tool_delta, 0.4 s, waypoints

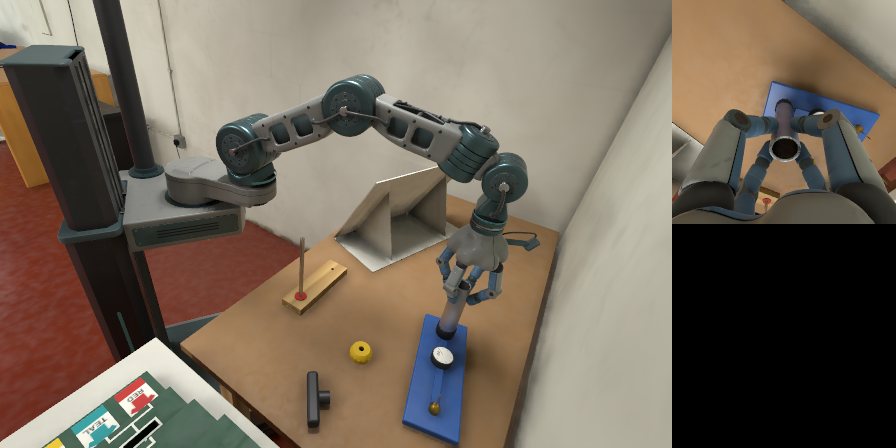R 303 484 529, 0 100 0, -76 0 -65, 31, tips 0 -23 157, 24 0 157, 0 27 157, -26 0 157. Base. Camera 1372, 4 54 84, 100 -8 0

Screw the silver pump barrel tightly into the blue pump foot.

R500500500500501509485t500508497i485500494m500484494r516500493 B500500500
